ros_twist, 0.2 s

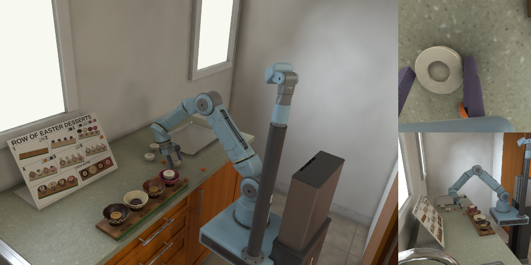R 529 28 32, -43 -5 -90, -10 100 0, 61. Base. Camera -422 1034 884, 56 -71 -43, -76 -64 7

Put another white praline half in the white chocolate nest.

twist: {linear: {x: 0.000, y: -0.001, z: -0.002}, angular: {x: 0.00, y: 0.00, z: 0.00}}
gripper: {position: 0.049}
cmd_vel: {linear: {x: 0.000, y: 0.000}, angular: {z: 0.00}}
